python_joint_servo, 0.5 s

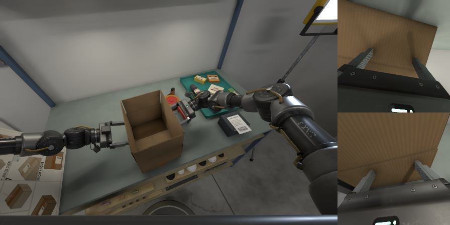R joints 78 17 -126 59 13 61 -109, 560 -13 959, -35 87 -34, 93 37 -1, 110. L joints 69 63 -117 111 11 15 -122, 472 206 958, 34 -87 -35, 93 37 0, 110. Torso joints 817. Base. Head 0 49. Camera 128 0 1509, 65 0 -76, 0 -100 0
right.servo_j([1.361, 0.292, -2.193, 1.035, 0.230, 1.063, -1.905])
right.gripper.move(0.110)
left.servo_j([1.208, 1.095, -2.039, 1.932, 0.184, 0.253, -2.136])
left.gripper.move(0.110)
torso.move(0.817)
base.move(0.000, 0.000, 0.000)
head.move(-0.001, 0.861)

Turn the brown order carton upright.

right.servo_j([1.361, 0.316, -2.195, 1.010, 0.235, 1.106, -1.911])
left.servo_j([1.207, 1.149, -2.044, 1.934, 0.180, 0.301, -2.152])
left.gripper.move(0.109)
